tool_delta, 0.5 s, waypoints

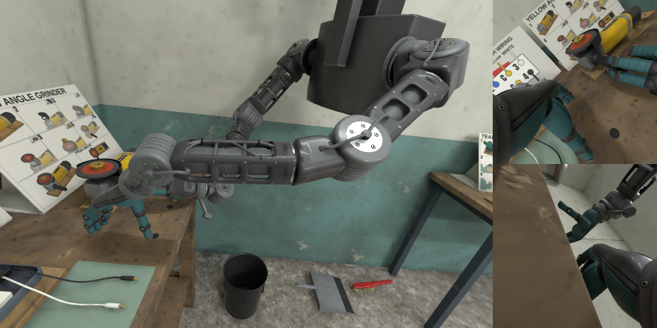R -248 369 549, -99 12 2, -9 -66 -74, 27, tips 16 24 125, 25 66 125, 4 66 124, -10 42 56. L -236 374 400, 0 100 0, 97 -1 -23, 96, tips 15 12 123, 21 -106 124, 4 -106 125, -13 -107 122. Base. Camera 427, 4 43 90, 99 -10 0

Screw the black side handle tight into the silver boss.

R501501498500500391507t499497500i498505500m503505501r500498509 L500500500 B500500500
